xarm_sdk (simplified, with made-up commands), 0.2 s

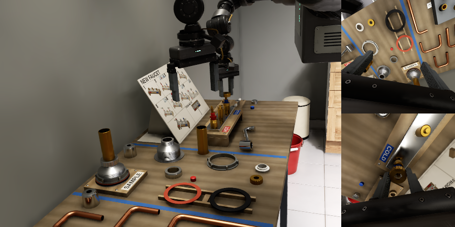R 403 -252 136, 0 1 -100, 78 63 1, 36. L 400 330 316, 0 0 -100, 69 72 0, 110. Base. Camera 207 1145 553, 29 -90 -33, -96 -28 -10
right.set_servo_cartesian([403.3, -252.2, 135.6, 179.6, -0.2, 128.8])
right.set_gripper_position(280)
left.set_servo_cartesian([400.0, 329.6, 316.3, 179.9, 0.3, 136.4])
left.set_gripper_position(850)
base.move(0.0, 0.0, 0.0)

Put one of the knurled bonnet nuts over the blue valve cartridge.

right.set_servo_cartesian([404.4, -252.2, 112.4, 179.5, -0.1, 128.8])
right.set_gripper_position(0)
left.set_servo_cartesian([400.2, 329.7, 316.1, 179.9, 0.2, 136.4])
